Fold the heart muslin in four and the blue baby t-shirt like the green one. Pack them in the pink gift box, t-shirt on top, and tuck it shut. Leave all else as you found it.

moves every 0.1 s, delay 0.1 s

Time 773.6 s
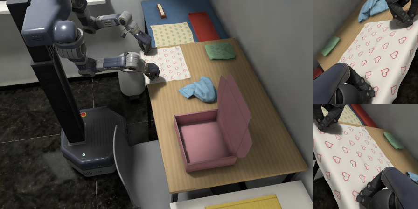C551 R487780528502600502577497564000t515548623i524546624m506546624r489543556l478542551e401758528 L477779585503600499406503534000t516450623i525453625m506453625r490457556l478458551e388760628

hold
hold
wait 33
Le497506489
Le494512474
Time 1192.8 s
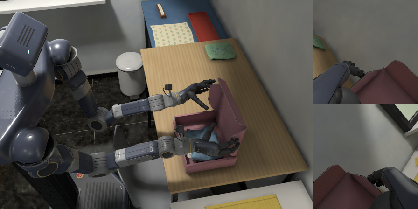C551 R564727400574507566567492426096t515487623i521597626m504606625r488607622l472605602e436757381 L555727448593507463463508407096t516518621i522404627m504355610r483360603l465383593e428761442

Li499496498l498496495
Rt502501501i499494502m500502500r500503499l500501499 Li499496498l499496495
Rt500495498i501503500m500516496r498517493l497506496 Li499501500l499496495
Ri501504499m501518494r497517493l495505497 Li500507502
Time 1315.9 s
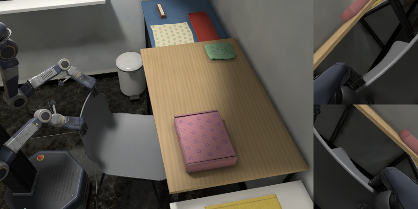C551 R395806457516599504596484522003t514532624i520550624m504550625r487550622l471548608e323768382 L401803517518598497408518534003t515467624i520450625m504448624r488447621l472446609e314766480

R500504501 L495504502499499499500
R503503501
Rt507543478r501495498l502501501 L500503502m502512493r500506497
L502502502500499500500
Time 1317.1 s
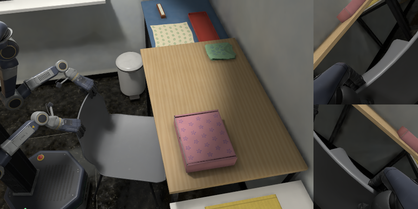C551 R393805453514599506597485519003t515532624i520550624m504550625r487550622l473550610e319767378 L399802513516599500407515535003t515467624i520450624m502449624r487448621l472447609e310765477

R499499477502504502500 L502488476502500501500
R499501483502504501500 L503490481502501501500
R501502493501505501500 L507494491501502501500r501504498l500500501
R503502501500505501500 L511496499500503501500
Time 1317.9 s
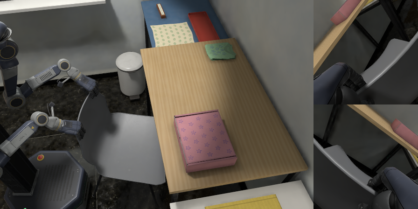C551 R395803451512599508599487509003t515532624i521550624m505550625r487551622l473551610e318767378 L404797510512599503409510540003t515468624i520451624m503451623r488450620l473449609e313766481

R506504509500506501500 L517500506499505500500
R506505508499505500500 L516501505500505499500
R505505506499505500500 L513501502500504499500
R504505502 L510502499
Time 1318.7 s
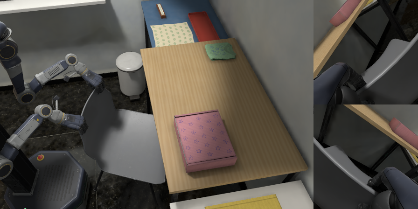C551 R397802458513599508599487502003t515532624i522550624m502550624r488551622l473551609e326768385 L410796517512599503412509546003t515469624i520452624m506451623r487450620l473450609e322768489

R502506495
R501505495 L504503493
R501503496m502490494r501492496 L503502494
R501501498499503501500 L504501495
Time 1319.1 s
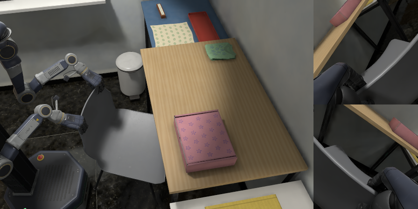C551 R396802459513599508599487502003t516532624i522550624m504551624r488551622l473551609e326768385 L410796517512599503412509547003t515469624i520452624m504451623r487450620l473450609e323768489

R502500500 L506500497499502499500
R503501503499504500500 L510501500499504499500
R504502506499505500500 L513502502499504500500
R504502507499505500500 L515502502499504500500
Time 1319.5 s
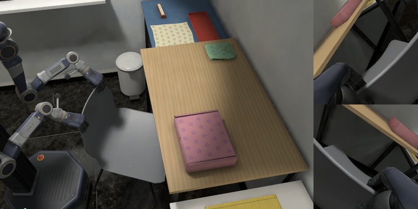C551 R397801461513599508599487499003t516532624i522550624m507551624r488551622l473552610e329768387 L412795519512599502413509549003t515469624i520452624m504451623r487450620l473450609e325768491

R504503506499504500500 L514503501499504500500
R503503501 L510504497
Rm498489493r501491495l501496499
hold
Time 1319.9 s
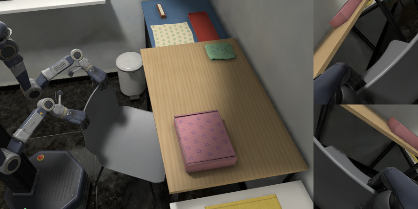C551 R399801465513599507599487496003t516533624i522550624m507551624r488551622l473552610e333768390 L415794522512599502415509552003t515469624i520452624m504451623r487450620l473450609e329768496

hold
R502506500498502501500 L505509498498501500500
R503507507497503501500 L507512504497502500500
R504508513 L509515511496502500500
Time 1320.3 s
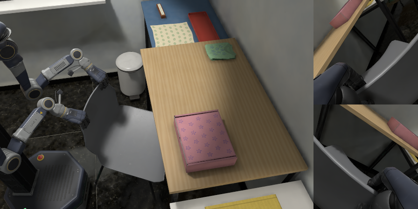C551 R398801466513599507599487496003t516532624i522550624m506551624r488551622l474551610e334768391 L415794524512599502415509552003t515469624i520452624m504451623r487450620l473450609e330768496

R504510516496503501500 L510517514496502500500
R504510516495503501500 L508519513496502500500
R504511514495502501500 L507519512496501500500
R505511510497501500500 L506516509
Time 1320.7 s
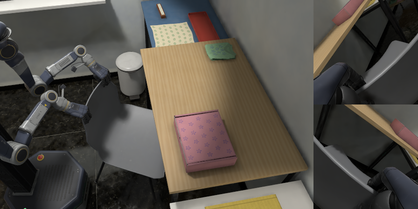C551 R399802476513599503599487495003t516532624i522550624m506551624r488551622l474551610e341766399 L417798533512599497416512552003t514470624i520452623m504451623r487450620l473450608e335767501

R506510507498500500500m498489494r502490495l502496498 L505513507
R506508507497501500500e504496514 L504510507498501500500
R507506509m500491495r501491495 L505507509497501500500
R507503512496502501500m503493496l501497499 L507504511497501501500
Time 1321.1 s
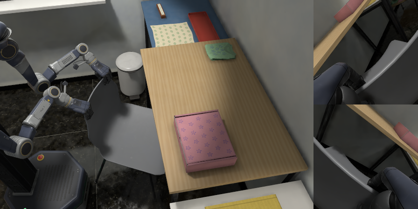C551 R400803482513599501599487497003t515532624i522549624m502550624r488550621l474551609e344764406 L417801540512599495415513552003t515469624i520452624m504451623r487450620l473450608e338766505

R510499518496501501500 L509504518497500501500
R512497520496500500500 L509505520497499500500
R514497516497500499500t506544477m501492496r501496498l499499499 L507506518497498500500t505457478i498518490m501508496r501503499
R512500508 L505506510
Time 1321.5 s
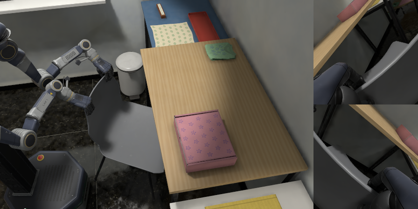C551 R401801489512599497599488498003t515531624i521548623m504549623r487549620l474549609e348760414 L419800546512599491416515551003t515468624i521451624m504450623r487449620l473449609e343764511

hold
R508506498499501500500
hold
R509506498 L503507500499500501500
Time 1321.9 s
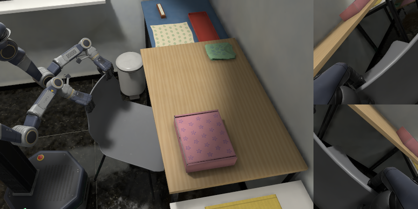C551 R402800490511599496599488498003t514531624i521548623m504549623r487549621l473549608e349758417 L419800548512599490415515551003t515468624i522451624m506450624r488449621l473448609e344763514

hold
hold
R510507494499500499500 L503507496500499500500
R512507490499499499500 L503507492500498500500
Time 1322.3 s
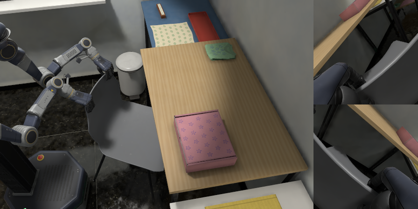C551 R402799491512599496599488498003t514530624i521548623m504548623r487549620l473549608e349758417 L419800548511599490415515551003t515468624i522451624m506450624r488449621l473448609e344763514

R514507485499498499500 L502507489500496501500t505458478m499509495r501505498l501503499
R515507482499497499500 L501507486499495501500
R516508480499496499500 L500507484499495500500
R517508479500496499500 L501507483500495500500
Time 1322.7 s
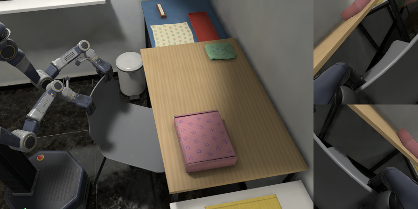C551 R404799485512599496599488503003t514530624i521547623m504548623r487548620l473549608e348760412 L418799543512599490413515547003t515468624i522451624m503450624r488449621l473448609e341764510

R518508479500496499500 L501507483500495500500
R518508479499496499500 L501507483500494501500
R517508480499496499500 L502507484499494501500
R517508483499496499500 L503506486499495500500
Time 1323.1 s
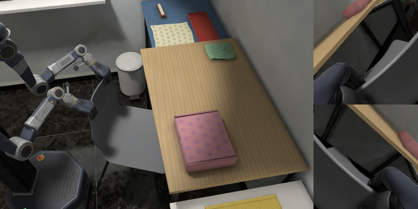C551 R407799476512599497599488510003t514529624i521547623m504548623r488548620l473549608e346763405 L417799535512599491410514540003t515468624i522451624m503450624r488449621l473449609e337767503

R515508486499497499500 L502507489500496500500
R514508489499498499500 L502507492500497500500
R512509492 L503506495500497500500
R511509495500499499500 L503506498
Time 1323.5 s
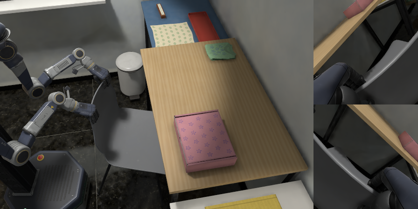C551 R410798471513599497598488515003t513529624i521547623m504548623r488548620l473549608e343765400 L417799530513599492408515536003t516468624i522451624m503450624r488449621l473449609e333767499

L503507500
hold
hold
R507511496 L502508499
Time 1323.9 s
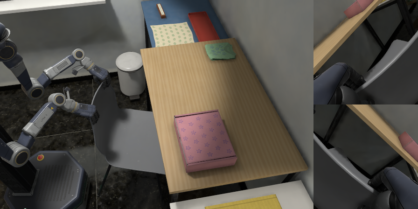C551 R410798470513599498598488516003t513529624i521547623m504548623r488548620l473549608e343765399 L417799529513599492408515535003t516468624i522451624m503450624r488449621l473449609e332768498

R505514492500501499500 L499509495501499500500
R502517486501501499500 L497510489502499499500
R500519483502500498500 L495511485503499499500
R499520481502500498500 L495512484503500499500
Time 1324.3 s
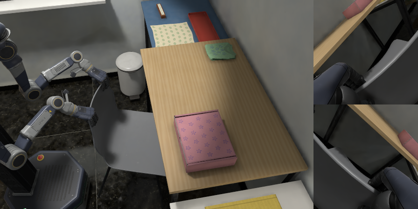C551 R409800466513599499598487515003t513529624i521547623m504547623r488548620l473549608e340766396 L415800525514599493408515535003t516468624i522451624m503450624r488449621l473449609e329768495

R499519483502501498500 L495512485503500499500t504458479i497519489m502510494r501505497l502502499
R499518486502501498500 L496512488502499499500
R499516489501500498500 L496512491502499499500
R500514492501500498500 L497512495t503458479m498509495l500502499
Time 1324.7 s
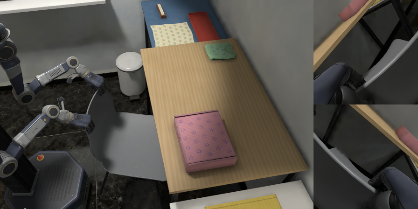C551 R405805459515599503598485514003t513529624i521547623m504547623r488548620l473549608e331768389 L412802518515599497408516536003t516468624i521451624m507450623r488449620l474448609e323768489

R501512496 L498512498501500498500
R504510499 L500510501
L502509503500499500500t505457477i498517490m501508496r500502499l499501500
hold
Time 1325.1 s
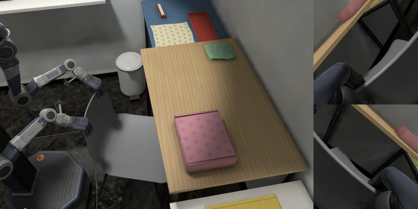C551 R402806458516599504598484514003t513529624i521547623m504547623r488548620l473549608e327768385 L410803516517598498409517537003t516468624i521451624m503450624r488449620l473448609e319767486

hold
R505510499499500498500 L500510501500499499500
R500512498 L496512499t505458478i499519490r500504498l501503499
R497514498500500498500 L493514499500499499500
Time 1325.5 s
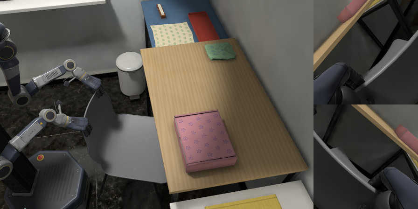C551 R401807457517599503597483514003t513529624i521547623m504547623r488548620l473549608e327768385 L409804516518598498409517537003t516467624i520450624m504449624r488448621l473447609e318767485

R496514499500500497500 L492514500500499498500
R496512501 L492513502
R497510502500500498500 L493511502500499499500
R499507502 L497508502
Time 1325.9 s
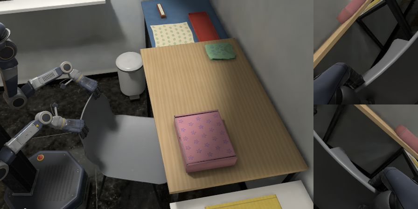C551 R396810456519598504597481514003t513529624i521547623m504547623r488548620l473549608e323768382 L404807515519598498409519537003t516467624i520450624m504449624r487448621l473448609e314766481

R500505503500500500500 L498506503
R500505503 L498505503499500500500
Lt504460479m501510494r501505498
hold
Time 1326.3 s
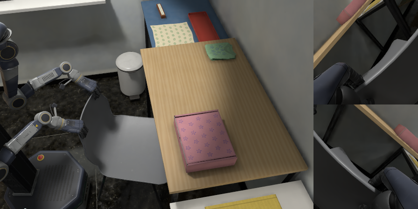C551 R396810456519598504597481514003t513530624i521548623m504548623r487549620l473549608e323768381 L404807515520598498410520538003t516467624i520449624m504448624r487447621l473447609e313766480

hold
R501509502t504524492i499492496m501496498r501498499 L500509502t501478492i500511495m498506497r500503499l501502499
R500508502t500499500i500499500m500499500r500499500 L499509501t501500500i500501500m499501500r499500500l500501500
R500506501t500498500i500501500m500501500r500502500l500502500 L499507501500499501500t500501500i499498500m499499500r500498500l500498500
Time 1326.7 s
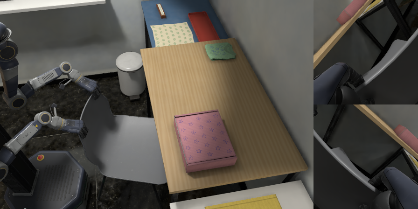C551 R396810456519598504597480514003t512530624i522549623m504549623r488549620l473549608e322768381 L404807515521598498410520538003t516467624i521449625m506448624r487447621l473447609e314766480

R499504500499500501500t500497500i500502500m500503500r500503500 L499505501499499502500t500503500i499498500m500497500r500497500l500498500
R498500499499501501500t501498500i500504500m500504500r500504500l500505500 L498501500499499502500t500503499i500497499m500497499r500496500l500497500
R497497499499501501500t501496500i500510501m499511501r500511500l499512500 L497497499t500506500i500490500m500490500r500491500l498488500
R497495499t502490500i500519502m500517501r500516500l499518501 L497494499500500501500t499512500i500483499m499482500r501488500l500482500
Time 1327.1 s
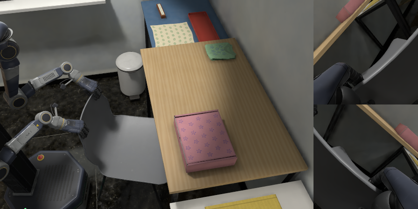C551 R396811457518598503597482513011t513526624i522552624m504553624r487553621l473553608e322768381 L404808516518598497409518537011t516470624i520445625m506444624r487443621l473443610e313766480

R498494499500501501500t502484499i500522501m500526501r500526501l499523502 L498493499t499518501i500475501m499478501r501478500l500476499
R499493500t502479500i500527501m500527501r500528501l498527501 L499493500500500501500t499523500i501473501m499479501r500474501l497475499
R499491500500501501500t501476500i499529500m500528501r500528500l499526497 L499492500499500502500t500525500i501473501m499478501r500471500l499479497
R498489500499501501500t501480500i499526500m500526501r500525500l499524492 L499488500t500522499i500478499m499474500r500475500l501482494
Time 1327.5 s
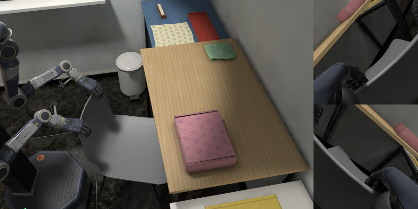C551 R395808456517599503598483512060t515507625i522581626m503583625r487583622l471584610e323768382 L403805515517599497408517537060t515492625i521415626m505419626r487416622l471412610e314766481

R498486500t500485498i499517499m501519499l502515493 L498485500500500501500t500516498i500486499m500479499l502489495
R497482499500500501500i500509498r500508500l501510495 L497482500500501501500i500493499m500487499r500492500
R496478499500501502500i500504499m500504499r500505500 L497478501500501501500i500496499r500496500l499493496
R496473499 L496473501500500502500l499496498
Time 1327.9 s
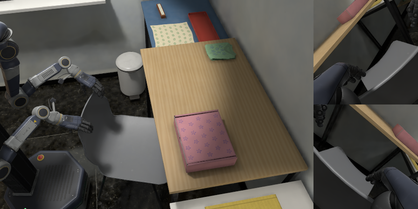C551 R394801456515599502598485512096t515489623i521603625m504605625r487604622l472603603e324768383 L402798516515599497408515537096t515511623i521396625m504394625r487395622l473399604e315767482

R496470500499501501500 L496470501l499497498
R495466500 L495466501499500501500i500499500
R494464500500501501500 L495464501499500501500
R495464499 L495464501
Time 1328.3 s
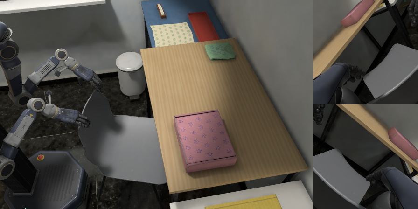C551 R393787456514599501599486510096t515488623i521604625m504606625r487607622l472604602e327768385 L401784516513599496408514537096t515512623i521394624m504394625r487394622l473398604e318767485

R496467499499500501500 L496466502499500502500
R496473499499500501500 L497473501
R497481500 L497481500
R498490500 L498490500
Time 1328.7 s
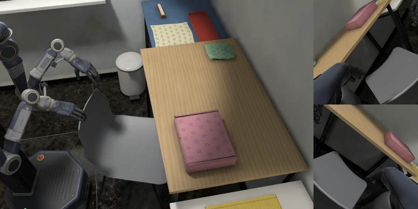C551 R391774456512599501599488510096t515488623i521604625m504606625r487607622l472604602e333768390 L399771517511599495408512537096t515512623i521394624m504394625r487394622l473399604e325768490

hold
hold
L499500499
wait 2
R499500498
R500500498 L499499498
